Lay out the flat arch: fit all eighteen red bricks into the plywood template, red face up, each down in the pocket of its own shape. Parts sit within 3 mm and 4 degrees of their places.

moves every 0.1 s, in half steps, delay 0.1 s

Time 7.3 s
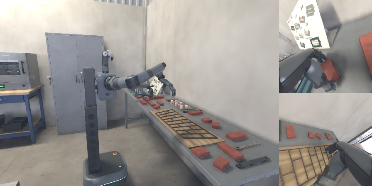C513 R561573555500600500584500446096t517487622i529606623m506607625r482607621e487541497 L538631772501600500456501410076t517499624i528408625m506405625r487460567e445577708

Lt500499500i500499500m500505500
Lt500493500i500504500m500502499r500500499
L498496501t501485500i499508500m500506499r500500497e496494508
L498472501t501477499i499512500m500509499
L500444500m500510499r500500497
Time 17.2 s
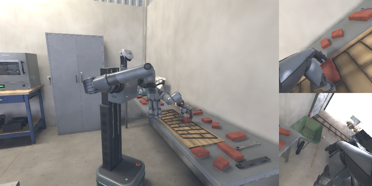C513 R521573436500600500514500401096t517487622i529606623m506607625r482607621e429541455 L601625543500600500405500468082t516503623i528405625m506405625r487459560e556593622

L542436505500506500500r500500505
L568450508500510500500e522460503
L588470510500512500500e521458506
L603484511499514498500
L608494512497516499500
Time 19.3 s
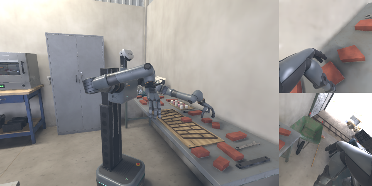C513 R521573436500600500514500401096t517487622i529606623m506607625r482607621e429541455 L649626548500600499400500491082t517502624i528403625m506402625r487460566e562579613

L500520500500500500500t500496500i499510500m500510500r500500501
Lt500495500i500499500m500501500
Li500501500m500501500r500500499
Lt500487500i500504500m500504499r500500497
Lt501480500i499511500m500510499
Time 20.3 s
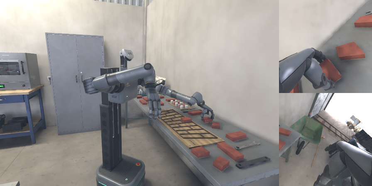C513 R521573436500600500514500401096t517487622i529606623m506607625r482607621e429541455 L649628549500600500400500490069t516495624i527410625m506410624r487460562e562579614

L464434519501548497500
L457452523501562497500r500499497
L453474522500568500500
L453482522501570502500e490488582
L451488523501570502500r500499499e488486572
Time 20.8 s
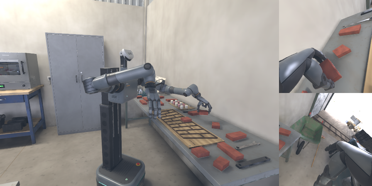C513 R521573436500600500514500401096t517487622i529606623m506607625r482607621e429541455 L640613553501600500406501535069t516495624i527410625m506410624r487459558e562577634

L450492521500570500500e487486561
L450494521500572500500e488484551
L453496522500570500500e489484542
L453498522498570501500
L451498523501572502500
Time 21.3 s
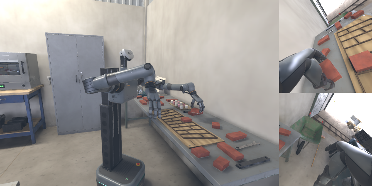C513 R521573436500600500514500401096t517487622i529606623m506607625r482607621e429541455 L627612559501600500447500585069t516495624i527410625m506410624r487458557e559573650

L453498522501570502500
L453498522501570502500t503477498r500499499
L453498522501570502500
L452498521500572500500
L452500521501572502500
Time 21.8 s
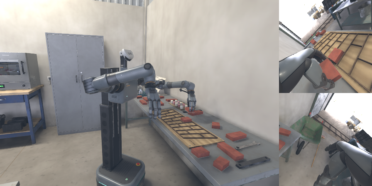C513 R521573436500600500514500401096t517487622i529606623m506607625r482607621e429541455 L614612565501600500510500599068t517495624i527410625m506410624r486457556e558572653

L451500523501570502500
L453500522501570502500
L452502521501570502500
L452506521501568502500
L455512522503568501500e506498485
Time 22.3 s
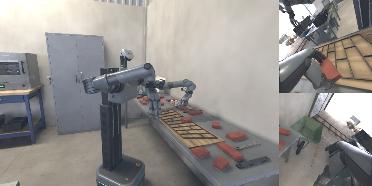C513 R521573436500600500514500401096t517487622i529606623m506607625r482607621e429541455 L601612571501600499569500572068t518495623i527410625m506410624r486457556e560573649

L460518518502560499500e504500488
L468522513500544500500e502504493
L480522509501528502500
hold
L498500501
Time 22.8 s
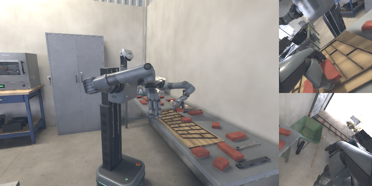C513 R521573436500600500514500401096t517487622i529606623m506607625r482607621e429541455 L592617575500600499594500533068t518495623i527410625m506410624r486457556e560574647

hold
hold
Lt501478499
L500502500
L501514497500504500500
L500528494503506501500
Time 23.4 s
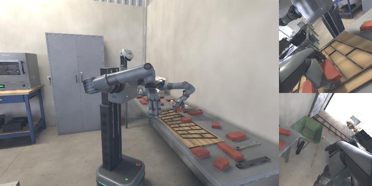C513 R521573436500600500514500401096t517487622i529606623m506607625r482607621e429541455 L592618575500600500595500532069t517495624i527410625m506410624r486457556e560574647

L498532494
L499528498
L498520501
L498516501t501483499i500508500m500508499
L500514500t500494500i500503500m500503500
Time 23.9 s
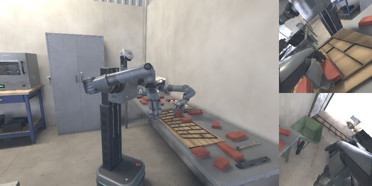C513 R521573436500600500514500401096t517487622i529606623m506607625r482607621e429541455 L592625575499600501595501530069t517496624i527410625m506410624r486457556e560577644

L500514500t500501500i500499500m500499500
Lt500501500i500499500m500499500
Lt500502500i500498500m500498500
Lt500502500i500497500m500497500
Lt500503500i500497500m500497500
L500496500
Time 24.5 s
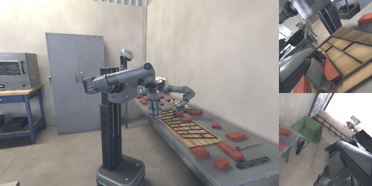C513 R521573436500600500514500401096t517487622i529606623m506607625r482607621e429541455 L592628575499600501596500530075t517499623i528407625m506407624r486457556e560578644

L501470502r500502504
L502442506t500495500i500503500m500503500r500503511e506468513
L517432524499492498500i500502500m500502500r500502510e506458523
L533436542497482499500t500488501i500505501m500505500r500501505
L541456552498480501500t500498500i500502500m500501500r500500502
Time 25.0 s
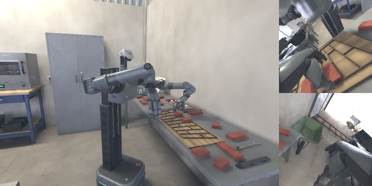C513 R521573435500600500514500401096t517487622i529606623m506607625r482607621e429541455 L594616578500600500594499534072t517497623i528408625m506408624r487460566e561572647

L538482550500482500500t500501500i500502500m500502500
L525496530500488500500
Lt500502500
L500500500
hold
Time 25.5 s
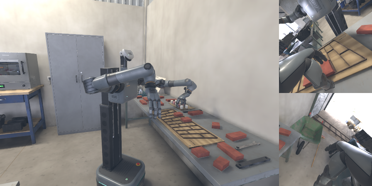C513 R521573436500600500514500401096t517487622i529606623m506607625r482607621e429541455 L601612586500600500590500544069t517496624i527411625m506410624r487460567e560569652

B500500501
B500500505
B500500513
B500500524
R503500501 L501500502 B500500534
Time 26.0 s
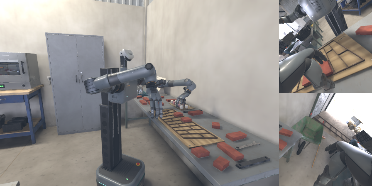C513 R524573437500600500516500401096t517487622i529606623m506607625r482607621e431541455 L600612589500600500589500546069t517496624i527411625m506410624r487460567e559569653

B500500542
R501498504 L499500504 B500500550
B501500557
R501498502 B501500563
R503500501 B501500569
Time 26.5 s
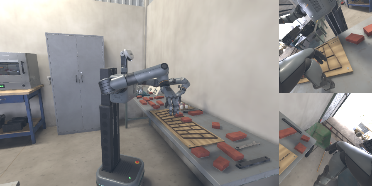C513 R549573453500600500533500406096t517487622i529606623m506607625r482607621e453542453 L597612617500600500579500561069t517496624i527411625m506410624r487460567e545569671

L501500502 B501500574
B501500577
B501500580
B501500582
L498500501500498500500 B501500583
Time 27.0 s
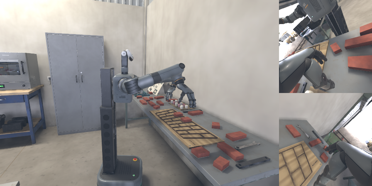C513 R583573487500600500559500419096t517487622i529606623m506607625r482607621e489542459 L582612657500600500559500581069t517496624i527411625m506410624r487460567e518569694

B501500582
B501500580
B501500576
L499498498 B501500572
B501499567
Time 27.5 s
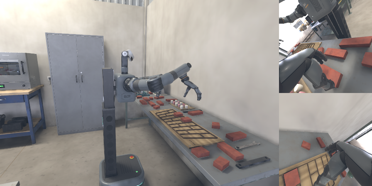C513 R605573530500600500580500440096t517487622i529606623m506607625r482607621e525542476 L554613693500600500531500595069t517496624i527411625m506410624r487460567e481569709

B501499561
B501499554
R499500498 B501499546
L501500497 B501499537
B501499529
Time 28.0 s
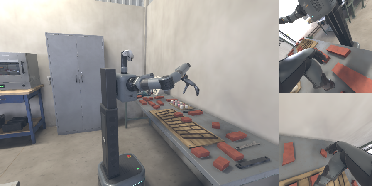C513 R613573564500600500591500458096t517487622i529606623m506607625r482607621e546542495 L529612712500600500511500599069t517496624i527411625m506410624r487460567e453569713

R501500496 L501498497500502500500 B501499520
L502498499 B501499511
R499500496 L504500499
hold
hold
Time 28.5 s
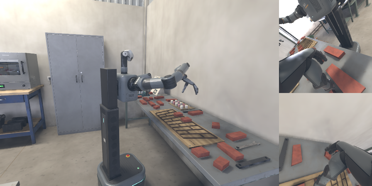C513 R614573572500600500593500463096t517487622i529606623m506607625r482607621e552541502 L523612716500600500506500600069t517496624i527411625m506410624r487460567e445569713

hold
hold
L482500523500492500500 B500500500
L464500548500482500500
L446498571500474500500
L435500588500468500500
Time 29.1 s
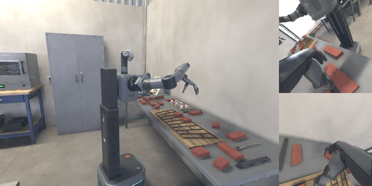C513 R614573572500600500593500463096t517487622i529606623m506607625r482607621e552541502 L520612721500600500500500600069t517496624i527411625m506410624r487460567e442568713

L431502595500466500500
L430506593500466500500
L436520585500468500500e471484501
L448534571500474500500e485494501
L466544550501482502500
